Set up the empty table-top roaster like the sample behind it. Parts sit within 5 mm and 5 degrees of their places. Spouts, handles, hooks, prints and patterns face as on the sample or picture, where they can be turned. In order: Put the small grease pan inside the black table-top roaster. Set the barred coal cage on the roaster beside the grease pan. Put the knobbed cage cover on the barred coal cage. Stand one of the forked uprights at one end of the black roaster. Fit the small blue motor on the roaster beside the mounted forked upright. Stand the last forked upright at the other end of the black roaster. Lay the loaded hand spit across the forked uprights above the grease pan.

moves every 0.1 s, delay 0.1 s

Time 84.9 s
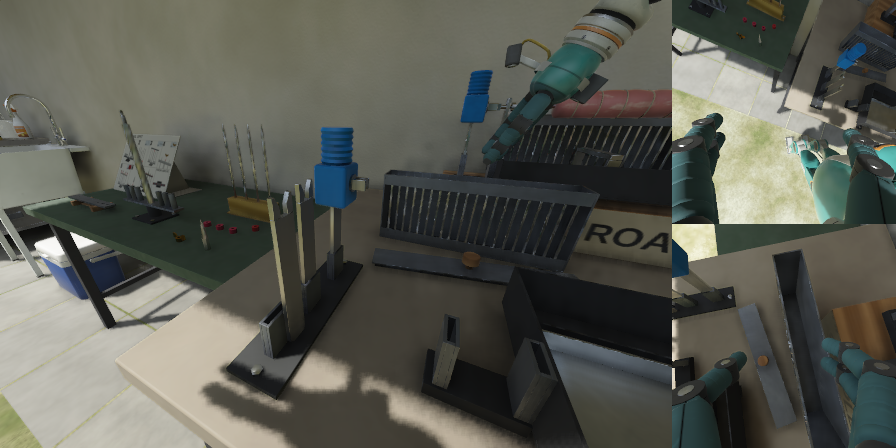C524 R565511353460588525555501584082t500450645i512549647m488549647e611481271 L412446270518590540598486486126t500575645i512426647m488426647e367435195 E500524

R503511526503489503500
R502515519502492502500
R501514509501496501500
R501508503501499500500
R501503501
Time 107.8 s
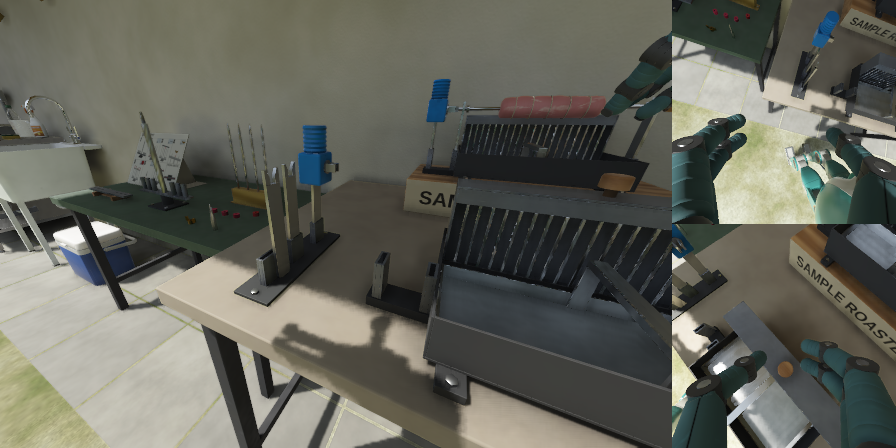C524 R582491326480585549592498540037t500472645i512527647m488526646e634467239 L430462289520588543597489477086t500555646i512452647m488452647e365441219 E500524

R495475511503507503500 L533527531504505501500t500492500i500511500m500511500
R498486506502504502500 L534527532503505501500t500491500i500512500m500512500
R499495502 L534526531503505501500t500491500i500512500m500512500
L533527531504505500500t500491500i500512500m500512500
R500500500 L532526531504504500500t500490500i500506500m500506500
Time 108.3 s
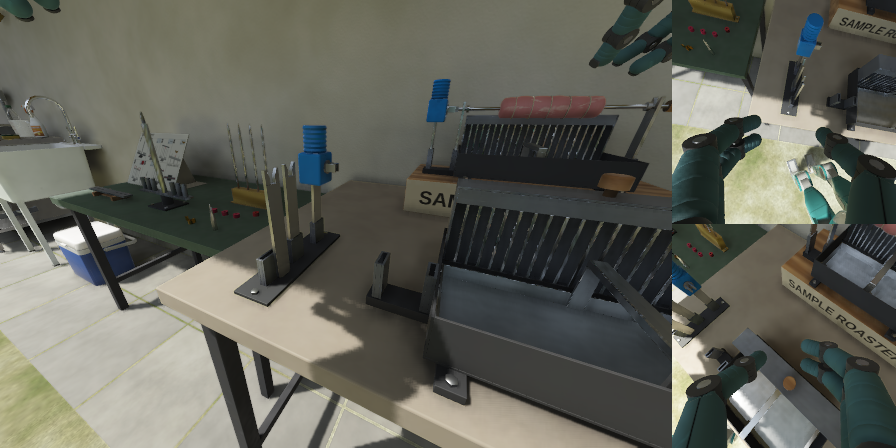C524 R579482330481582554595500532037t500472645i512527647m488526646e631466245 L449478308523586546594493466054t500541646i512471647m488471647e373454252 E500524

L532527531503504501500t500489500i500505500m500505500
L533527532503505501500t500488500
L532529531504505501500t500496499i500505499m500505499
L531531529504505501500t500486495i500513496m500513496e523518524
L527533526503504500500t500495499i500503499m500503499
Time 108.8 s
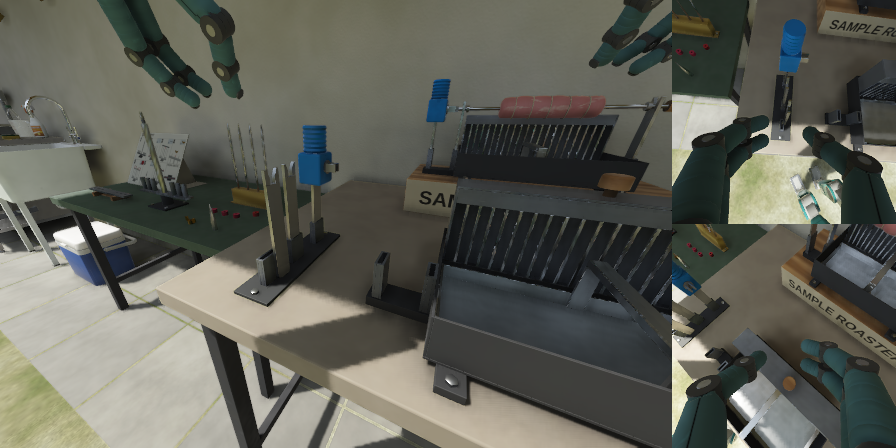C524 R579482330481582554595500532037t500472645i512527647m488526646e632466245 L465492324525584548591496459035t500529646i512477646m488477646e383463267 E500524

L523537522503503500500t500486497i500508498m500508498
L515535515502502500500t500502502i500494502m500494502
L507527507
L502515502
hold
